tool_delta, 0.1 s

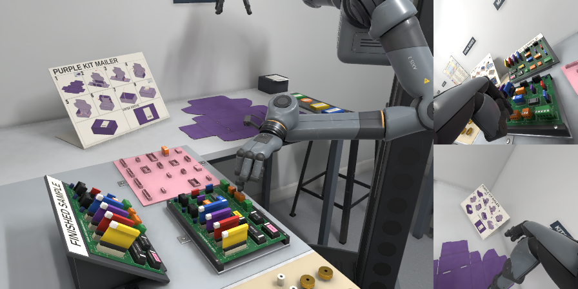R 63 103 1462, 0 100 0, -96 0 28, 96, tips 17 -13 122, 29 106 123, 6 107 125, -18 107 121. L 59 427 725, -23 91 -34, 46 41 79, 0, tips 23 -44 81, 23 -43 122, 6 -44 75, -13 -40 67. Base. Camera 1342, 0 41 91, 100 0 0

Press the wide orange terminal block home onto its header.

R499500500500500500500 L500498496500500500500t500500500i500499501m500500500r500500500 B500500500
